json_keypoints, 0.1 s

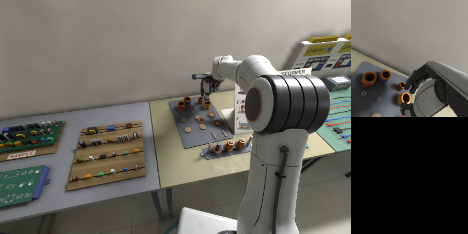R 759 161 119, -2 0 -100, 98 21 -2, 36, tips 21 38 177, 34 95 178, 9 95 178, -14 57 94, -30 55 84. Base. Camera 20 174 711, 67 15 -73, 22 -98 0
{"arm": {"points": [761.5, 161.7, 238.8, 731.9, 155.6, 119.3, 786.9, 167.2, 118.3], "thumb": [21.5, 37.6, 176.7], "index": [33.8, 95.2, 178.0], "middle": [9.1, 95.0, 178.2], "ring": [-14.2, 56.6, 93.6], "little": [-30.1, 55.3, 84.4]}, "base": [0.0, 0.0, 0.000]}

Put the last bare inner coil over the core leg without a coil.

{"arm": {"points": [803.3, 181.3, 225.5, 775.4, 178.1, 105.5, 831.1, 184.2, 105.5], "thumb": [21.6, 37.5, 176.7], "index": [33.7, 95.0, 177.9], "middle": [9.1, 94.7, 178.2], "ring": [-14.3, 56.7, 93.4], "little": [-29.8, 55.2, 84.3]}}
